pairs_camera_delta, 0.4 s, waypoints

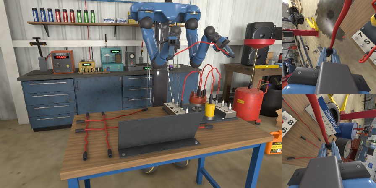R 179 -229 1045, -23 85 -48, -20 -52 -83, 18. L 592 -261 1145, 48 81 -35, -48 57 67, 18. Base. Camera 515, 0 -96 -30

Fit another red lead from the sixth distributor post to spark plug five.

R: position x=+68 y=+31 z=+79 rotation rx=+2.6 ry=+12.7 rz=-18.8 grip=-18 | L: position x=+30 y=+79 z=+39 rotation rx=-1.7 ry=+0.5 rz=+23.8 grip=-18 | base forward=+0 left=+0 turn_left=+0.0
